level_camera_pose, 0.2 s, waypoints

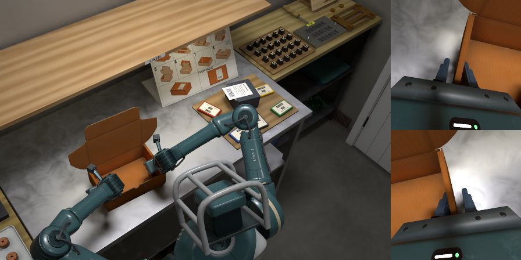R -63 1348 989, -21 83 51, 85 -11 52, 30. L -263 1351 848, -36 85 38, 81 9 58, 31. Base. Camera 1377, 5 75 65, 100 -7 0
R484837497479583551585489552030 L434838462464585538581509558031 B500500500

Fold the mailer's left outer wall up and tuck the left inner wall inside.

R484836497477584549584491553030 L434836463463584540581508558031
